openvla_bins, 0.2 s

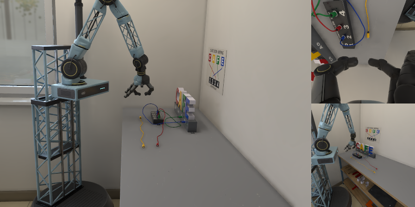R -94 -64 2114, 3 81 59, -100 2 1, 26, tips 0 -25 158, 30 123 159, 0 24 160, -30 122 160. Base. Camera 630, 4 -97 -24

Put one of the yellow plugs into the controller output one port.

103 139 134 141 128 142 42 128 128 128 128 128 128 128 128 128 128 128 128 128 128 128
